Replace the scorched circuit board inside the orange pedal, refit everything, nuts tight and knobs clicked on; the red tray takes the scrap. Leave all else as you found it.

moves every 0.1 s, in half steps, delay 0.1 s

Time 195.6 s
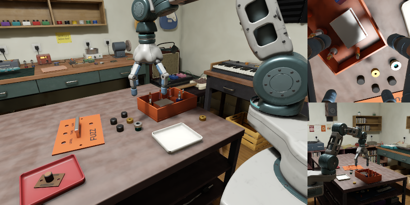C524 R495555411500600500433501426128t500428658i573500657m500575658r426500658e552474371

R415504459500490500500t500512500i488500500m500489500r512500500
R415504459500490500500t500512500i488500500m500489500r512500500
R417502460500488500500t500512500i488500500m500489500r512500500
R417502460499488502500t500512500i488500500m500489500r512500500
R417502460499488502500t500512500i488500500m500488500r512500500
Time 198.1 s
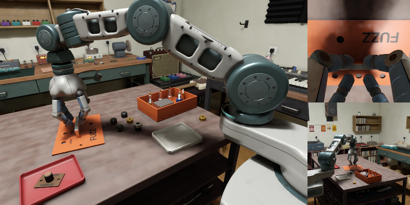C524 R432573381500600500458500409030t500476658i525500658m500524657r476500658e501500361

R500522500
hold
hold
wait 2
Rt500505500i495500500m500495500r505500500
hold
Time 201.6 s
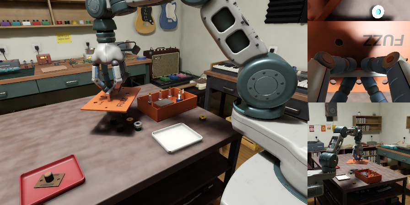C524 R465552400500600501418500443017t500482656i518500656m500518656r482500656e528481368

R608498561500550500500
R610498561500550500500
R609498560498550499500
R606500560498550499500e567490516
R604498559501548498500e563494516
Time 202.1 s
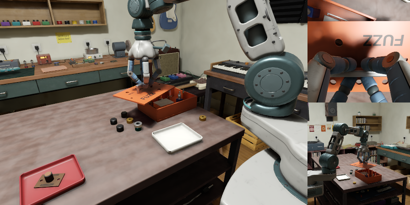C524 R493552416499600500401499486017t500482656i518500656m500518656r482500656e548474372

R599500556501544498500e555494514
R572508540500532500500
R540518523498520499500
R515514509
R503506502501502498500
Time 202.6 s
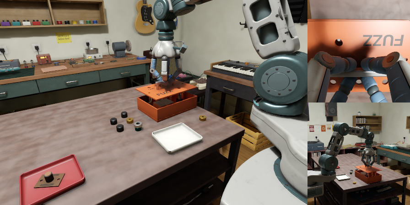C524 R512554427500600500401500516017t500482656i518500656m500518656r482500656e561473376

hold
hold
hold
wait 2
R499500497
hold
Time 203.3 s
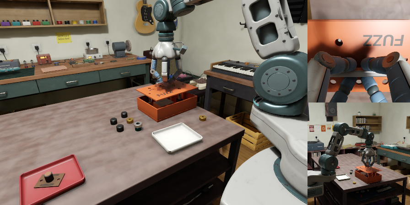C524 R512555427500600500401500517017t500482656i518500656m500518656r482500656e560473376

R500500500
hold
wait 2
R501500498t500516492i473499484m500473483r527499483
R503502499
R503506499
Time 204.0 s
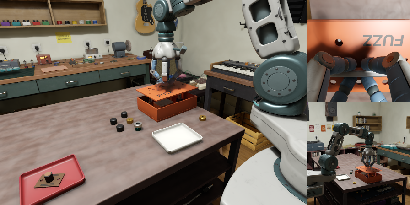C524 R512555427500600500401500517017t500482656i518500656m500518656r482500656e560473376

R501508498
R501510498
R501510498
R500510500
R500510500
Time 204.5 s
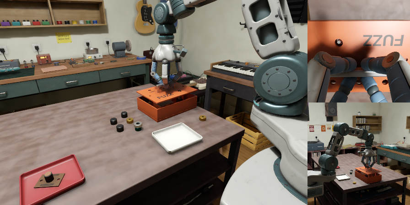C524 R513557427500600500401500517017t500482656i518500656m500518656r482500656e560473376

R500510500
R501508498
R501508498
R500510500
R500510500
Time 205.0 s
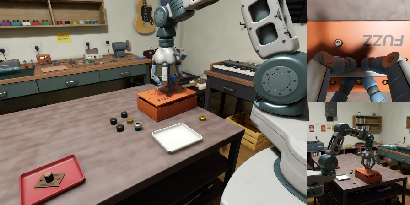C524 R513560427500600500401500517017t500482656i518500656m500518656r482500656e560474376

R500510500
R501510498i473499484r527499483
R501510498i473499484r527499483
R500508500i473499484r527499483
Ri473499484r527499483
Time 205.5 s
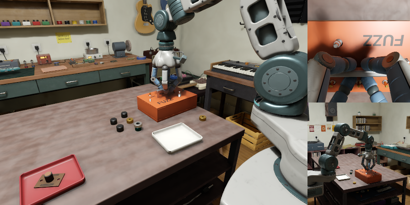C524 R513563427500600500401500517017t500482656i518500656m500518656r482500656e559474377

Ri473499484r527499483
Ri473499484r527499483
Ri473499484r527499483
R502504501t500512494i479499488m500479488r521499488
Rt500504499i493500497m500493497r507500497
Rt500499500i501500500m500501500r499500500
R501502498t500497500i503500500m500503500r497500500
Rt500495500i505500500m500505500r495500500
R500504500t500493500i507500500m500507500r492500500
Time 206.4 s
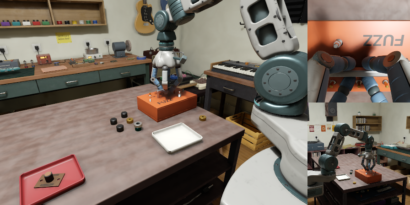C524 R513563427500600500401500517021t500480657i521500657m500520657r480500657e559474377

Rt500493500i507500500m500508500r492500500
Rt500497501i504500501m500505501r496500501
Rt500499501m500502501
hold
R498496499499498502500
R496474495499496502500
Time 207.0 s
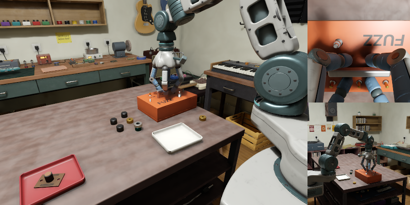C524 R513563427500600500401500516037t500472658i528500658m500528658r472500658e559474377

R488456488500490500500
R459460464500472500500
R426476440500454500500
R408492427501444498500
R406500423500440500500
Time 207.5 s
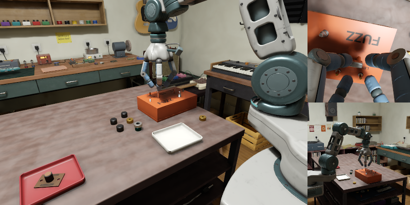C524 R502555418500600500400500492037t500472658i528500658m500528658r472500658e557473374

R406502423500438500500
R409508425500440500500
R420532434500442500500
R437558446500446500500
R463564471499460502500
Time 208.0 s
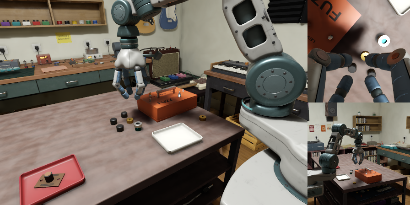C524 R479559399500600500419500441037t500472658i528500658m500528658r472500658e543475368

R486554489499476502500
R500532500
hold
hold
hold
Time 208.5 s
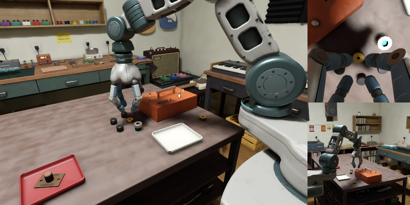C524 R476568397500600500429500430037t500472658i528500658m500528658r472500658e537478369

hold
R500502500
R500506500
R500522500
R500540500
R500550500
R500550500
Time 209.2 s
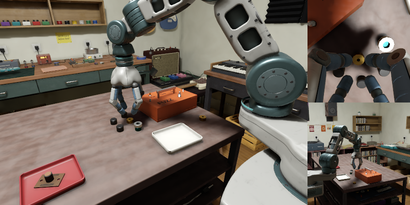C524 R476572397500600500429500430037t500472658i528500658m500528658r472500658e536479369

R500544500
R500536500
R500524500
hold
hold
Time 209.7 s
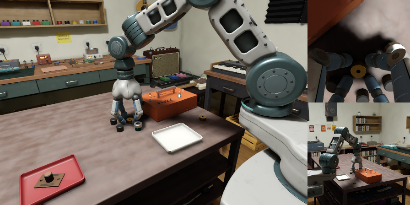C524 R476582397500600500429500430037t500472658i528500658m500528658r472500658e533482371

Rt500505500i494500500m500494500r506500500
hold
Rt500505500i494500500m500494500r506500500
Rt500505500i494500500m500494500r506500500
Rt500505500i494500500m500494500r506500500
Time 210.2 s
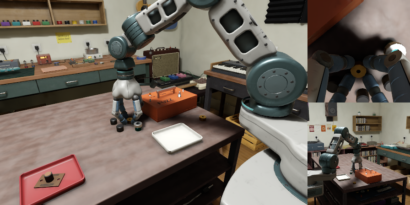C524 R476582397500600500429500430025t500478658i523500658m500522658r478500658e533482371

Rt500505500i494500500m500494500r506500500
Rt500502499i496500498m500496498r504500498
Rt500505497i491500495m500491495r509500495
Rt500508495i487500493m500487493r513500493
Rm500487493r513500493
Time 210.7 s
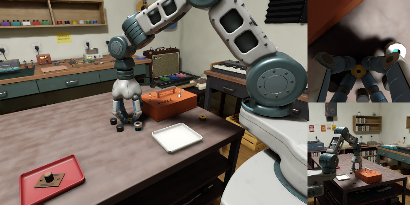C524 R475582397500600500429500430020t500480658i520500658m500519658r480500658e533482371

hold
hold
R502476501500490500500
R502444501500478500500
R505408503500462500500
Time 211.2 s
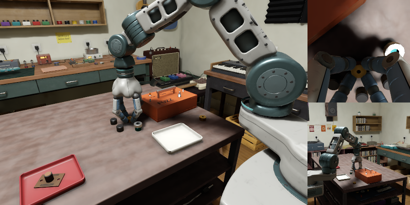C524 R476578397500600500432500427020t500480657i520500657m500519657r481500657e534481371

R514394511500448500500
R538404530500430500500
R564428549500418500500
R581468564500414500500
R581506564500422500500e555502525
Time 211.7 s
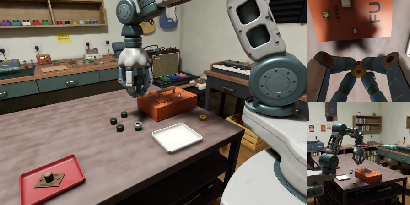C524 R485556404499600500483500401020t500480657i520500657m500519657r481500657e545475369

R556536543501448498500
R527546518501476498500
R505532503
R500514500
hold
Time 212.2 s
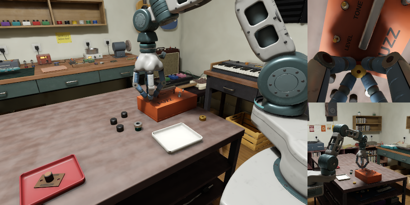C524 R495563412500600500515500401020t500480657i520500657m500519657r481500657e553476374

hold
hold
hold
hold
R500504500
R500506500
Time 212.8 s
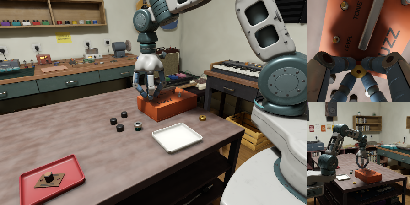C524 R495563412500600500515500401020t500480657i520500657m500519657r481500657e552476373

R500508500
R500508500
R500510500
R500510500
R500510500
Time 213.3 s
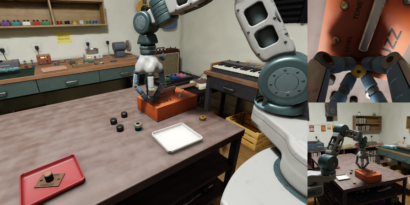C524 R495564412500600500515500401020t500480657i520500657m500519657r481500657e552477374

R500510500
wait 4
Rt500504498i494500497m500494497r506500497
Rt500499500i499500500m500499500r501500500
Rt500498500i502500500m500502500r498500500
Rt500496500i504500500m500504500r496500500
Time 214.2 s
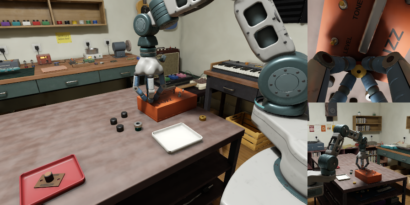C524 R495566412500600500515500401021t500480657i520500658m500520658r480500658e552477374

hold
Rt500498500
Rm500502500r498500500
Ri501500500
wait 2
R502492501
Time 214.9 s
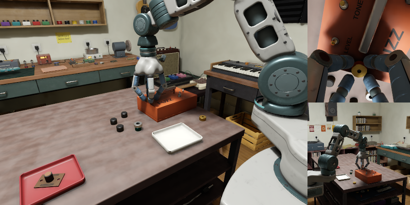C524 R495566412500600500515500401030t500476657i525500658m500525658r475500658e552477374

R502476501
R500474500
R500486500
hold
R500502500
